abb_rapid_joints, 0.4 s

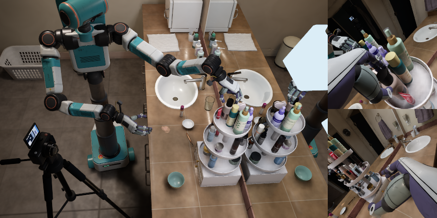R joints 44 8 -65 87 -144 25 -91, 498 259 406, -16 94 -31, 99 15 -5, 78, tips 15 1 122, 21 94 122, 4 94 123, -12 95 120, -28 94 102. L joints 72 39 4 53 -5 -85 25, 602 657 611, 16 7 -98, -49 -86 -14, 47, tips 15 -16 122, 24 -78 123, 7 -78 123, -9 -32 78, -18 -33 70. Torso joints 653. Camera 1401 95 1602, -63 18 -76, 23 97 4
T_ROB_R: MoveAbsJ [44.3,8.3,-65.3,86.9,-144.1,25.3,-91.3], vmax, fine, tool0;
T_ROB_R: g_MoveTo 77.8;
T_ROB_R: Set_thumb [15.1,1.1,122.1];
T_ROB_R: Set_index [20.9,93.8,121.8];
T_ROB_R: Set_middle [4.2,94.1,123.0];
T_ROB_R: Set_ring [-12.4,94.9,119.6];
T_ROB_R: Set_little [-28.2,94.2,102.2];
T_ROB_L: MoveAbsJ [72.0,39.0,3.7,52.7,-4.8,-84.8,24.8], vmax, fine, tool0;
T_ROB_L: g_MoveTo 46.5;
T_ROB_L: Set_thumb [14.8,-16.5,121.6];
T_ROB_L: Set_index [23.9,-77.9,122.9];
T_ROB_L: Set_middle [6.5,-78.1,122.7];
T_ROB_L: Set_ring [-8.6,-31.7,78.0];
T_ROB_L: Set_little [-18.3,-32.5,70.0];
Set_torso [652.8];

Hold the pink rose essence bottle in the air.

T_ROB_R: MoveAbsJ [44.2,8.3,-65.3,87.1,-144.3,25.4,-91.2], vmax, fine, tool0;
T_ROB_R: g_MoveTo 77.9;
T_ROB_R: Set_thumb [15.1,0.8,122.1];
T_ROB_R: Set_index [20.9,93.9,121.6];
T_ROB_R: Set_middle [4.2,94.7,122.9];
T_ROB_R: Set_ring [-12.4,94.7,119.7];
T_ROB_R: Set_little [-28.4,94.7,102.1];
T_ROB_L: MoveAbsJ [71.9,39.1,3.8,53.0,-4.7,-85.0,24.8], vmax, fine, tool0;
T_ROB_L: g_MoveTo 32.4;
T_ROB_L: Set_thumb [14.9,-22.9,121.6];
T_ROB_L: Set_index [23.9,-69.1,122.9];
T_ROB_L: Set_middle [6.5,-69.4,122.7];
T_ROB_L: Set_ring [-8.4,-30.7,77.5];
T_ROB_L: Set_little [-18.1,-32.7,70.6];
